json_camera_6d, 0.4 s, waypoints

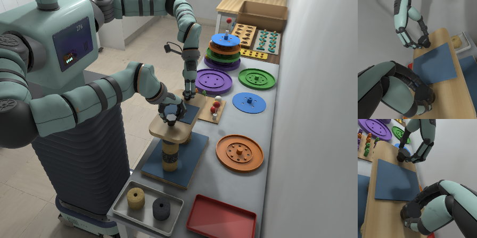R -26 -3 779, -5 75 66, 89 -26 36, 29, tips 11 21 104, 18 63 105, 3 61 105. L 32 -96 884, -4 74 67, -16 -67 72, 29, tips 11 -17 104, 19 -59 105, 3 -59 105. Base. Camera 787, 4 -74 -67
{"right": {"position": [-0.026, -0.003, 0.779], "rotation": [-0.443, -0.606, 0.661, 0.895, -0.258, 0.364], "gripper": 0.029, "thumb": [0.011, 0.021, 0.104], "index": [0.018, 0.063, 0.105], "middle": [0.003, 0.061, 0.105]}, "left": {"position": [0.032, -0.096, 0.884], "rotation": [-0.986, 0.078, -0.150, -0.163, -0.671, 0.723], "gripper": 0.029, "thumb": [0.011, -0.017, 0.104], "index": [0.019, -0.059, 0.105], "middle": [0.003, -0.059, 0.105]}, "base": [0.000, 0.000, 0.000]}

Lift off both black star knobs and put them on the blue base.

{"right": {"position": [-0.026, -0.005, 0.780], "rotation": [-0.988, -0.133, 0.083, 0.150, -0.648, 0.746], "gripper": 0.014, "thumb": [0.015, 0.036, 0.100], "index": [0.017, 0.050, 0.103], "middle": [0.003, 0.054, 0.104]}, "left": {"position": [0.031, -0.096, 0.884], "rotation": [-0.438, 0.586, -0.682, -0.898, -0.327, 0.296], "gripper": 0.015, "thumb": [0.015, -0.025, 0.103], "index": [0.017, -0.054, 0.104], "middle": [0.004, -0.055, 0.104]}, "base": [0.000, 0.000, 0.000]}
